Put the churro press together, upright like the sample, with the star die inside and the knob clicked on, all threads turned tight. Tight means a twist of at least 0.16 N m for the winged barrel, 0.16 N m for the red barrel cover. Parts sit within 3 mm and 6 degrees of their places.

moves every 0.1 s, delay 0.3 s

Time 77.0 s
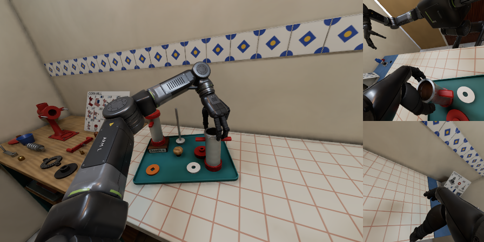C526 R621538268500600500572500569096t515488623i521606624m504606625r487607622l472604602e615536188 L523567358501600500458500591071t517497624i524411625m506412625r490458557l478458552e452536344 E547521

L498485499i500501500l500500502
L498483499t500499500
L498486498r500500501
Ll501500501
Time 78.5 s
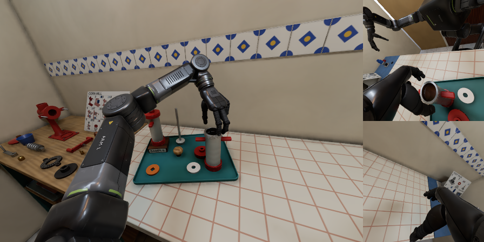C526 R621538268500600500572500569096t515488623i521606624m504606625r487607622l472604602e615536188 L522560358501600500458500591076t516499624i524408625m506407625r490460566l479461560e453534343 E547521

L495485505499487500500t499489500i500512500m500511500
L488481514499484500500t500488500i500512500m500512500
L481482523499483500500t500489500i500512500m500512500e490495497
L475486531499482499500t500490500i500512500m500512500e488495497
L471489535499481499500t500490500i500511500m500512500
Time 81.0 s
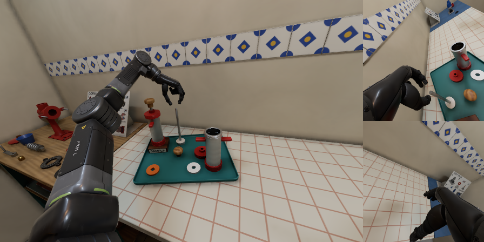C526 R621538268500600500572500569096t515488623i521606624m504606625r487607622l472604602e615536188 L487549404508600501401508494028t515475625i524432625m506432625r490460566l478461560e435533340 E547521

L501514499
L501520499
L500522498
L500518498500500500500
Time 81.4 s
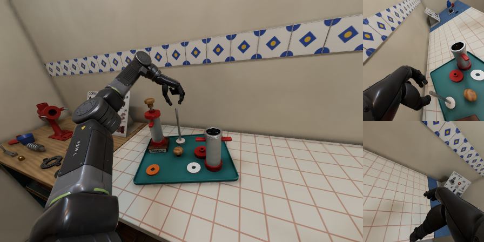C526 R621538268500600500572500569096t515488623i521606624m504606625r487607622l472604602e615536188 L487549404508600501401508494028t515475625i524432625m506432625r490460566l478461560e434534340 E547521

L500513498
L500506498
hold
hold
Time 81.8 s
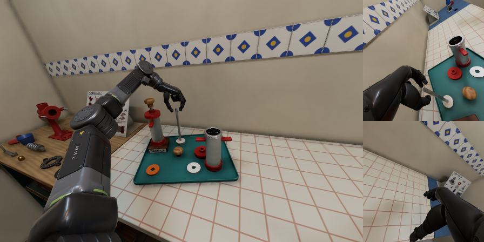C526 R621538268500600500572500569096t515488623i521606624m504606625r487607622l472604602e615536188 L487559404508600501401508494028t515475625i524432625m506432625r490460566l478461560e430539339 E547521

hold
Lt500494500i500505500m500505500
hold
Lm500505500
Lt500495500i500505500m500505500
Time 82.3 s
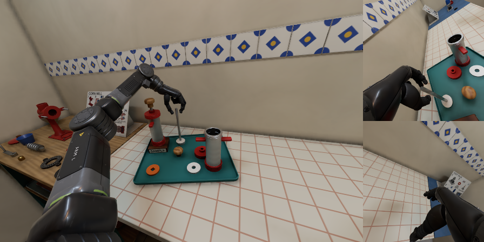C526 R621538268500600500572500569096t515488623i521606624m504606625r487607622l472604602e615536188 L487561404508600501401508494028t515475625i524432625m506432625r490460566l478461560e429540340 E547521

Lt500495500i500505500m500505500
Lt500495500i500505500m500505500
Lt500495500i500505500m500505500
Lt500495500i500505500m500505500
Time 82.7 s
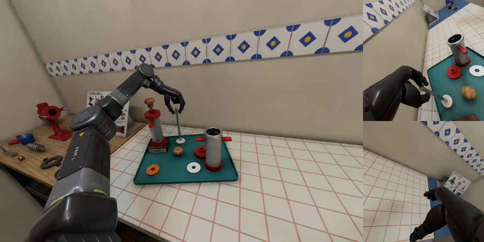C526 R621538268500600500572500569096t515488623i521606624m504606625r487607622l472604602e615536188 L487561404508600500401508494014t515468625i524438625m506439625r490460566l478461560e429540340 E547521

Lt500499500i500505500m500505500
Lt500497499i500501499m500501499
Lt501492497i499502499m500502498r500500499l501499499
Lt501487495i499503498m500503497r500500497l501499497
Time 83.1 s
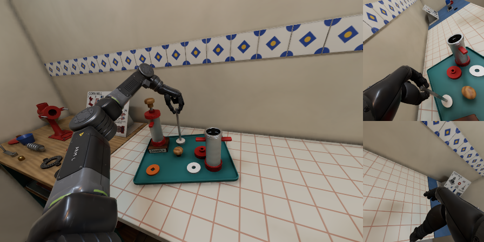C526 R621538268500600500572500569096t515488623i521606624m504606625r487607622l472604602e615536188 L487561404508600501401508494006t515464625i524443626m506444626r490460566l478461560e429540340 E547521

L500495499t501489497
L500487498i499505498m500505498r500500497l501500497e505492500
L500478498t500492497r500500497l501500498e509487500
L501471497500501500500i498506498l501500498e514484500
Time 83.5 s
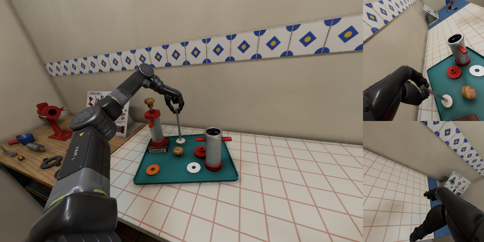C526 R621538268500600500572500569096t515488623i521606624m504606625r487607622l472604602e615536188 L487561404508600500401508494003t515462624i524443626m506444625r490460565l479461559e430540339 E547521

L501466496500502499500r500500497l500500498
L502461494500503499500
L504459490500503498500r500499497l500500498
L508458486501504498500
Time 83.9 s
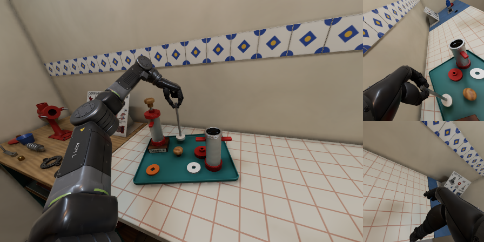C526 R621538268500600500572500569096t515488623i521606624m504606625r487607622l472604602e615536188 L487552404508600500400508495003t515462624i524444625m506445625r490460561l479460555e433535339 E547521

L510462482501505497500m500503499r500499498l500499498
L513465478500505497500
L515469474499505497500
L517473471500506496500m500504498r500499499l500499499e495492495
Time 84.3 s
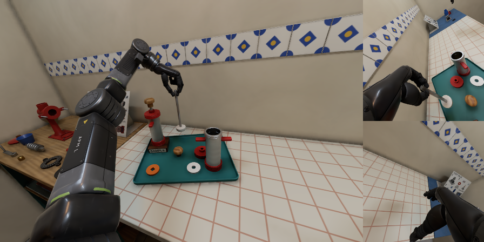C526 R621538268500600500572500569096t515488623i521606624m504606625r487607622l472604602e615536188 L489536400511599500401511500003t515462624i524444625m506445625r490459558l479460553e440528339 E547521

L518477469500507495500e491495495
L518480469499507495500
L519481468499507496500r499499499
L520480468499507496500
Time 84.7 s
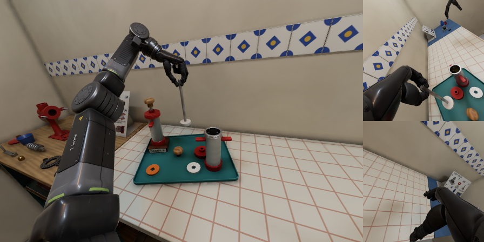C526 R621538268500600500572500569096t515488623i521606624m504606625r487607622l472604602e615536188 L496524390516599499402516508003t515462624i524444625m506445625r490459557l478459552e441523337 E547521

L520480468499507495500
L520482468499507495500
L519485469499507495500e499497499
L517488472499507496500
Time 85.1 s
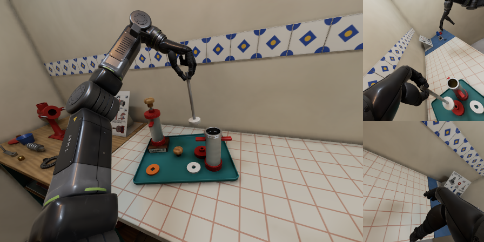C526 R621538268500600500572500569096t515488623i521606624m504606625r487607622l472604602e615536188 L504516377522597496404522517003t515462624i524444625m506445625r490458556l478459551e439522336 E547521

L514494475499506496500
L511501481499505496500
L506505488498505497500
L501506495498504497500
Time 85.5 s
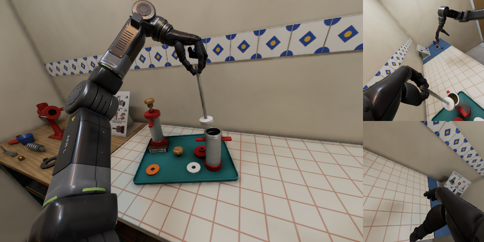C526 R621538268500600500572500570096t515488623i521606624m504606625r487607622l472604602e615536188 L511512367527596493407528525003t515462624i524444625m506445625r490458556l478459551e438521336 E547521

L498504498499503498500
L498502499500502498500
L499500498500502499500
L499500498
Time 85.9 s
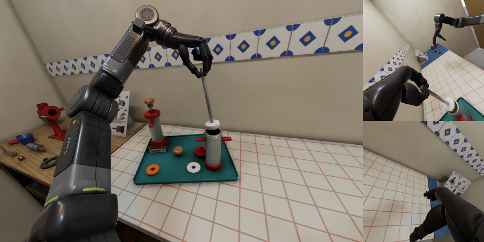C526 R621538268500600500572500569096t515488623i521606624m504606625r487607622l472604602e615536188 L514514362531594489411533531003t515462624i524444625m506445625r490458556l478459551e437524337 E547521

hold
hold
hold
L500499499
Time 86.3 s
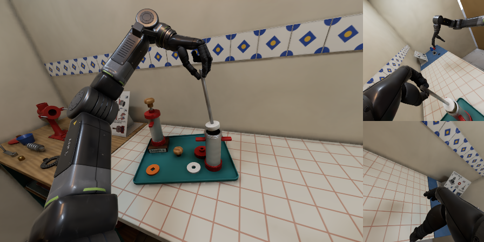C526 R621538268500600500572500569096t515488623i521606624m504606625r487607622l472604602e615536188 L514514362532594488412534533003t515462624i524443625m506445625r490458556l478459551e436525337 E547521

hold
L500499498
L500499498
L500499498
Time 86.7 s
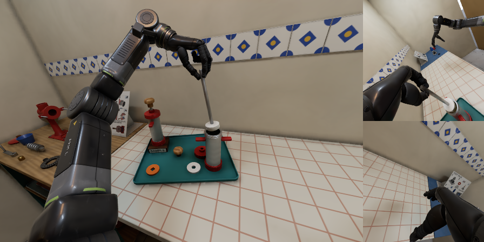C526 R621538268500600500572500569096t515488623i521606624m504606625r487607622l472604602e615536188 L514515362531594488412534533003t515462624i524443625m506445625r490458556l478459551e436525337 E547521

L500499498
L500500498
hold
L500499498
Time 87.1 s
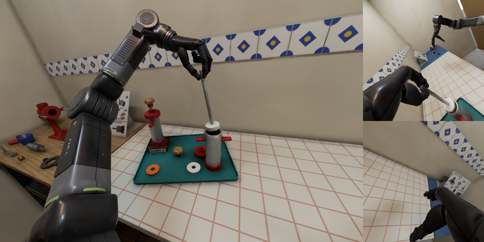C526 R621538268500600500572500569096t515488623i521606624m504606625r487607622l472604602e615536188 L514515362531594488412534533003t515462624i524443625m506445625r490458556l478459551e436526337 E547521

L500499498
hold
L500499498
L500499498
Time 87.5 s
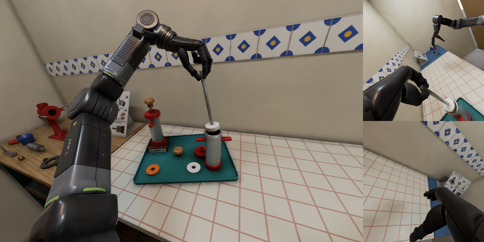C526 R621538268500600500572500569096t515488623i521606624m504606625r487607622l472604602e615536188 L514515362531594488412534533003t515462624i524443625m506445625r490458556l478459551e436526337 E547521

hold
L500499498
hold
L500499499
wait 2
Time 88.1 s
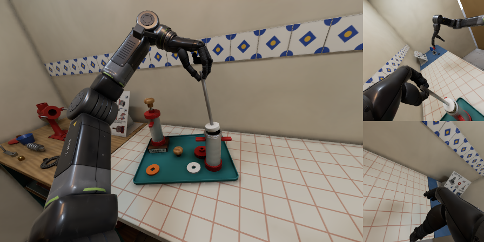C526 R621538268500600500572500569096t515488623i521606624m504606625r487607622l472604602e615536188 L514516362531594488412534533003t515462624i524443625m506445625r490458556l478459551e436526337 E547521

hold
L500499498
hold
L500500499
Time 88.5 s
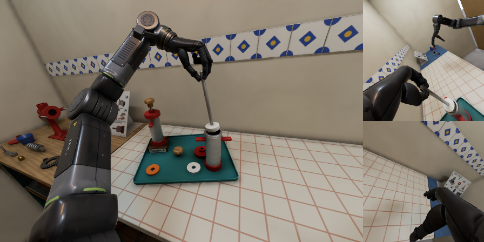C526 R621538268500600500572500569096t515488623i521606624m504606625r487607622l472604602e615536188 L514516362531594488412534533003t515462624i524443625m506445625r490458556l478459551e436526337 E547521

hold
L500500499
hold
L500500498
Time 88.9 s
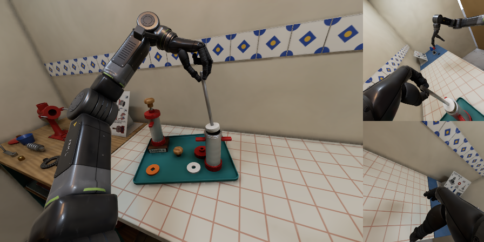C526 R621538268500600500572500569096t515488623i521606624m504606625r487607622l472604602e615536188 L514516362531594488412534533003t515462624i524443625m506445625r490458556l478459551e436526337 E547521

L500501498
L499502499
L499502499
L500501498
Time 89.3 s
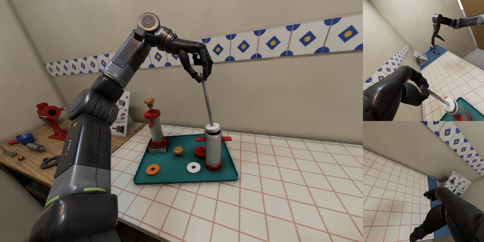C526 R621538268500600500572500569096t515488623i521606624m504606625r487607622l472604602e615536188 L514517362531594488412534533003t515462624i524443625m506445625r490458556l478459551e435527337 E547521

L500501498
L500501498
L499502498
hold
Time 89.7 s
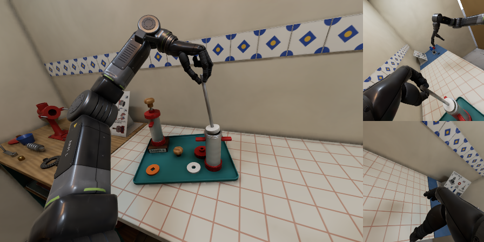C526 R621538268500600500572500569096t515488623i521606624m504606625r487607622l472604602e615536188 L514518362531594488412534533003t515462624i524443625m506445625r490458556l478459551e435528338 E547521

Lt500492498i499505498r500499500
hold
hold
hold
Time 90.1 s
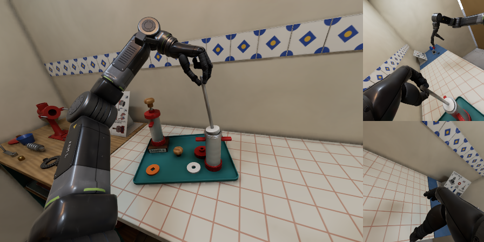C526 R621538268500600500572500569096t515488623i521606624m504606625r487607622l472604602e615536188 L514519362531594488412534533003t515462624i524443625m506445625r490458556l478459551e434529338 E547521

hold
L501498498
hold
hold
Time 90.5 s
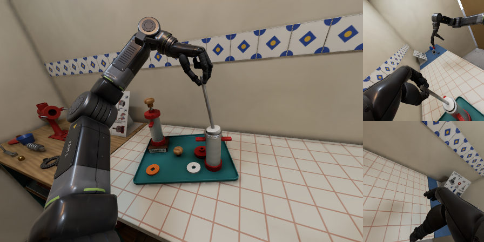C526 R621538268500600500572500569096t515488623i521606624m504606625r487607622l472604602e615536188 L514519362531594488412534533003t515462624i524444625m506445625r490457556l478459551e434528338 E547521

hold
L502498498501500502500
L506498497503500505500
L511497495504500509500e515484497
L514497493505500511500e519480496
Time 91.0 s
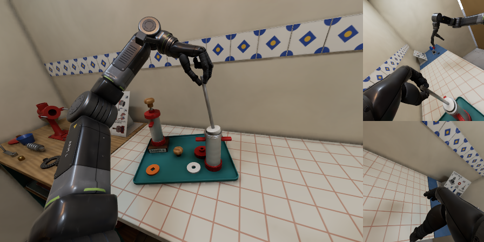C526 R621538268500600500572500569096t515488623i521606624m504606625r487607622l472604602e615536188 L514519362531594488412534533003t515462624i524444625m506445625r490457556l478459551e434528338 E547521

L515498492505500512500
L513500493504500511500
L510503495503500508500
L506506496502500505500
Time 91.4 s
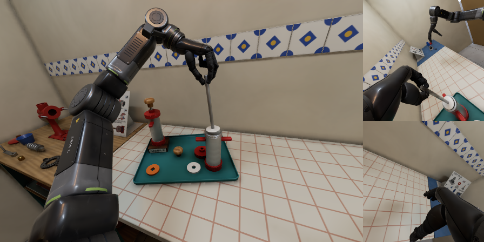C526 R621538268500600500572500569096t515488623i521606624m504606625r487607622l472604602e615536188 L517519361523597492409524534003t515462624i524444625m506445625r490457556l478459551e440523337 E547521

L502512498
L500517499
L499523499
L499529498
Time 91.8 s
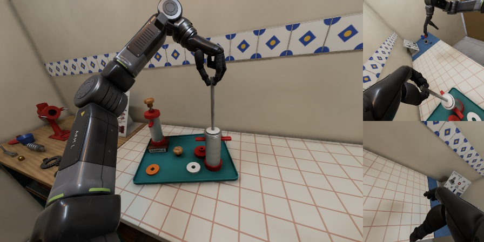C526 R621538268500600500572500569096t515488623i521606624m504606625r487607622l472604602e615536188 L522521359508600497407509535003t515463624i524444625m506445625r490457556l478459551e445519336 E547521

L499535498e483516503
L499538499
L499539499
L500538499
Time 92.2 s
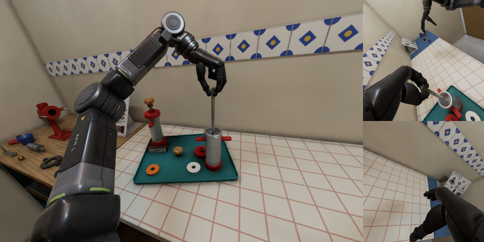C526 R621538268500600500572500570096t515488623i521606624m504606625r487607622l472604602e615536188 L522531359508600497407508535003t515463624i524444625m506445625r490457556l478459551e441524338 E547521

L500532498
L500525498
L500518499
L500512499
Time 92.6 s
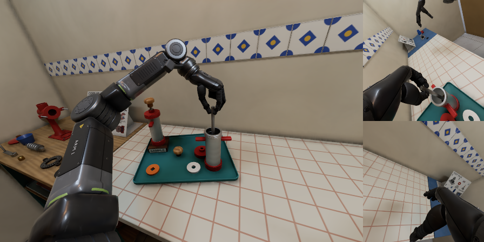C526 R621538268500600500572500569096t515488623i521606624m504606625r487607622l472604602e615536188 L522547359508600497407508535003t515463624i524444625m506445625r490457556l478459551e435532339 E547521

L500505498
L499501498
hold
hold
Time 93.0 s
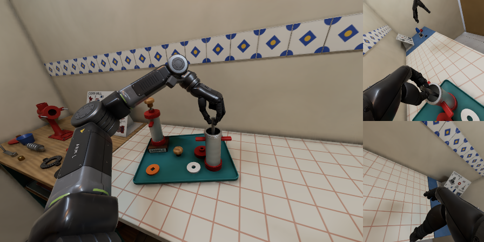C526 R621538268500600500572500569096t515488623i521606624m504606625r487607622l472604602e615536188 L522556359508600497407509535003t515463624i524444625m506445625r490457556l478459551e432536340 E547521

hold
L500499499501499500500t501496499i500502499m500502499
L500498499501498500500t500499500i500501500m500501500
L500498499500497500500t500501500i500499500m500499500
L500498499500497500500t500502500i500498500m500498500e498496498
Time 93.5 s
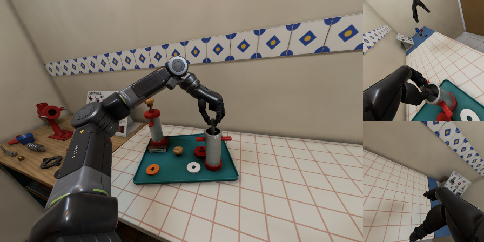C526 R621538268500600500572500569096t515488623i521606624m504606625r487607622l472604602e615536188 L522557359508600497407509535003t515463624i524444625m506445625r490457556l478459551e432537340 E547521

L500499498500497500500t500502500i500498500m500497500
L500497498t500503500i500497500m500497500
L499492499500499500500t500508500i500492500m500491500r500502503l500501501
L499485499t500510500i500490500m500489500r500503504l501502505
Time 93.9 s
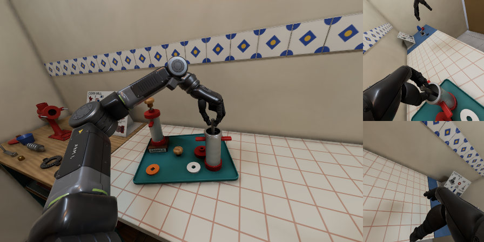C526 R621538268500600500572500569096t515488623i521606624m504606625r487607622l472604602e615536188 L522557359508600498406508532007t515465625i524442625m506443625r490457556l478459551e431536339 E547521

L500478498r500502507l500501504
L500475498
L500479498r500500504l500500502
L500485499
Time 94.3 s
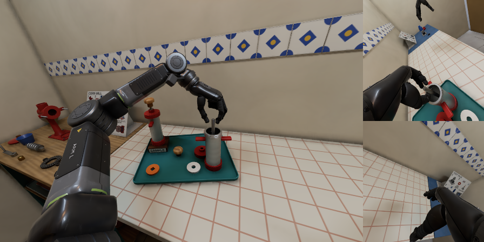C526 R621538268500600500572500569096t515488623i521606624m504606625r487607622l472604602e615536188 L522553359508600498405509530025t515473625i524433625m506434625r490459559l478460554e431535339 E547521

L500491499r500500502
Lr500500502l501500502
hold
hold
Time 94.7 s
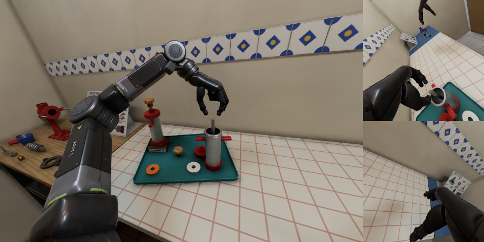C526 R621538268500600500572500569096t515488623i521606624m504606625r487607622l472604602e615536188 L522546359508600498405509530030t515476625i524431625m506431625r490460564l478460557e434532339 E547521

Ll500500501
hold
L499499499
hold
Ll501501501
L500499499
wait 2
L503504506500498501500t500505500i500495500m500495500
L507510513500496501500t500510500i500490500m500489500
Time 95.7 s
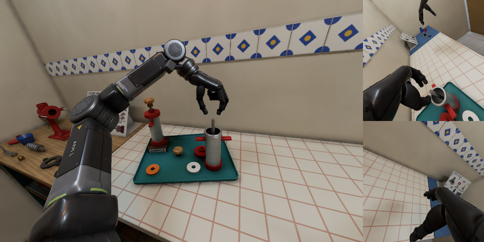C526 R621538268500600500572500569096t515488623i521606624m504606625r487607622l472604602e615536188 L522545359508600498405509530030t515476625i524431625m506431625r490460566l479461560e434532339 E547521

L511518523500492501500t500515500i500485500m500484500
L511525529500489501500t500518500i499483500m500483500e508502503
L502531531500486501500t500519500i499482500m500483500
L490534528501485501500t500516500i500486500m500485500
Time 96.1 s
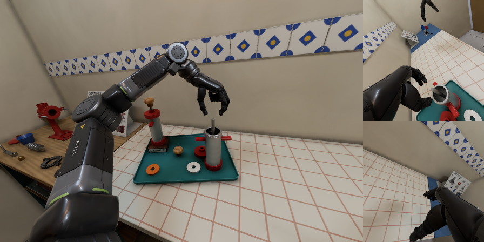C526 R621538268500600500572500569096t515488623i521606624m504606625r487607622l472604602e615536188 L524548363507600498404508527043t515482625i524424625m506424625r490460566l479461560e435532339 E547521

L477537520501483501500i500491500
L470539511501481502500
L474544504501480502500
L483547501500481502500e475516492
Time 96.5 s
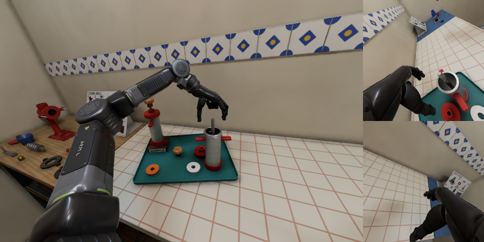C526 R621538268500600500572500570096t515488623i521606624m504606625r487607622l472604602e615536188 L523562375506600499400506507086t515504625i524403626m507403626r490460566l479461560e435535340 E547521

L491546500500482502500
L496540500500483502500
L499530499500484502500
L500519499500486501500
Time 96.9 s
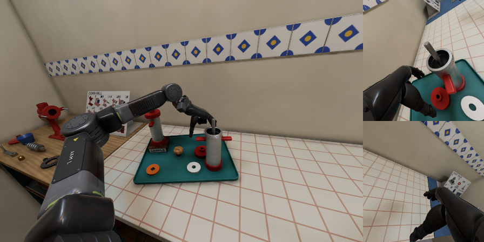C526 R621538268500600500572500569096t515488623i521606624m504606625r487607622l472604602e615536188 L514581378503600500402503479090t515506625i524401626m507401626r490460566l479461560e423543337 E547521

L500509498500489501500
L499504498500493501500
L500501499500496500500
hold
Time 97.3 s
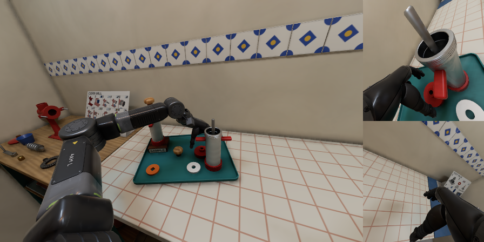C526 R621538268500600500572500569096t515488623i521606624m504606625r487607622l472604602e615536188 L513593378500600500409500459090t515506625i524401626m507401626r490460566l479461560e420547336 E547521

hold
hold
hold
hold
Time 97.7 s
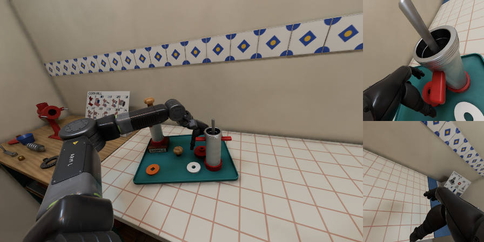C526 R621538268500600500572500569096t515488623i521606624m504606625r487607622l472604602e615536188 L513594378500600500411500454090t515506625i524401626m507401626r490460566l479461560e420547336 E547521

hold
L500498498
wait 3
L500505499
L500513499
L500519499
L500519499
L499516498
L499511498
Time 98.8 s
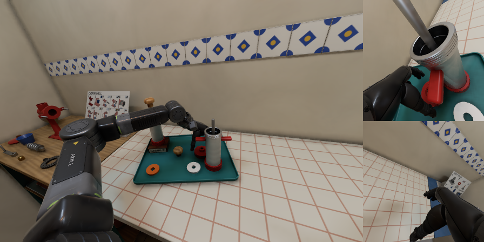C526 R621538268500600500572500569096t515488623i521606624m504606625r487607622l472604602e615536188 L513597378500600500411500454090t515506625i524401626m507400626r490460566l479461560e420547337 E547521

L500505499
L500501499
hold
hold
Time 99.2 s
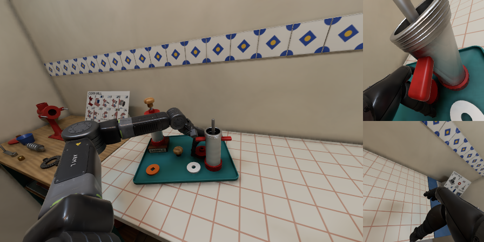C526 R621538268500600500572500569096t515488623i521606624m504606625r487607622l472604602e615536188 L513604378500600500411500454090t515506625i524401626m507400626r490460566l479461560e420549337 E547521

Lt500497500i500504500m500504500
hold
Li500504500m500504500
Lt500498500i500504500m500505500
Lt500497500
Li500504500m500505500
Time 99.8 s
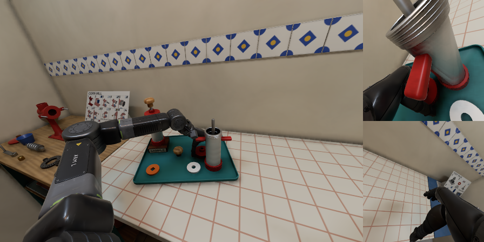C526 R621538268500600500572500569096t515488623i521606624m504606625r487607622l472604602e615536188 L513604378500600500411500454085t515503625i523404626m506403626r490460566l479461560e420549337 E547521

Li500503500m500505500
Lt500498500i500503500m500505500
Li500504500m500505500
Lm500505500
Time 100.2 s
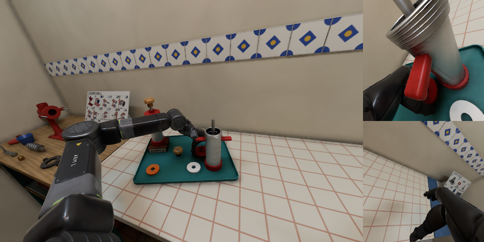C526 R621538268500600500572500569096t515488623i521606624m504606625r487607622l472604602e615536188 L513604378500600500411500454076t515500625i523409626m506409626r490460566l479461560e420549337 E547521

Lt500503500i500503500m500500499
Li500504500m500499500
hold
Lt500502500i500504500m500499500
Lt500493501i500502500m500505500l500500499
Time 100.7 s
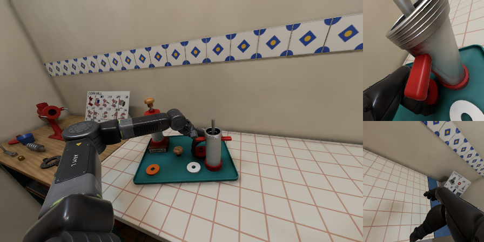C526 R621538268500600500572500569096t515488623i521606624m504606625r487607622l472604602e615536188 L513604378500600500411500454072t515500625i523412626m506413626r490460566l479461560e420549337 E547521

Lt501475501i499510499m500513498r500500497l500500498
Lt502459498i499517498m499519496l501500497
Lt502458496i498521497m499519495r500500497
L500493499t502458495i498522497m500520496r500500497l501499497
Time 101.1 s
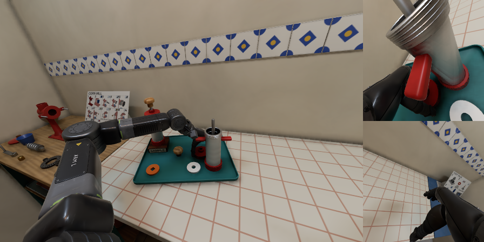C526 R621538268500600500572500569096t515488623i521606624m504606625r487607622l472604602e615536188 L513604378500600500411500454075t515504625i524416626m506412625r490460566l479461560e420549337 E547521

L500484499r500500497
L500471499501496500500l500500498e502491499
L500459499501489501500m500520495r500500497l500500498
L500450498500484501500
